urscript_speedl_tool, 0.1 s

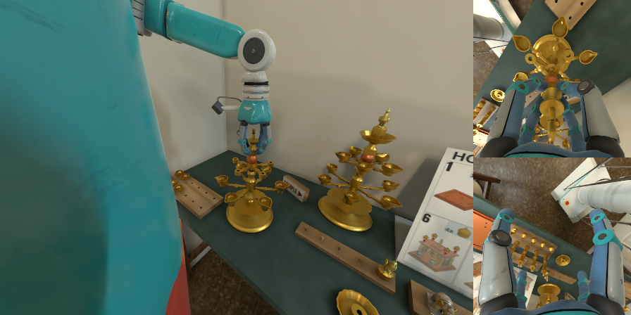R 248 171 -122, 0 100 0, -57 0 82, 126, tips 0 -73 123, 72 0 123, 0 72 123, -72 0 123. L 43 178 382, 0 100 0, -72 0 69, 21, tips 0 17 122, 18 0 122, 0 -17 122, -17 0 122. Base. Head 60 28. Camera 422, 0 47 88, 100 0 0

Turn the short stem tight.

speedl(in_tool([0.000, 0.000, 0.000, 0.00, 0.00, 0.00]), a=5) # right
rq_move(0) # right
set_thumb([0.000, 0.000, 0.000]) # right
set_index([0.000, 0.000, 0.000]) # right
set_middle([0.000, 0.000, 0.000]) # right
set_ring([0.000, 0.000, 0.000]) # right
speedl(in_tool([0.000, 0.000, 0.010, 0.01, 0.00, 2.17]), a=5) # left
rq_move(242) # left
set_thumb([0.000, 0.000, 0.000]) # left
set_index([0.000, 0.000, 0.000]) # left
set_middle([0.000, 0.000, 0.000]) # left
set_ring([0.000, 0.000, 0.000]) # left
set_base([0.000, 0.000, 0.00])
set_head([0.00, 0.00])
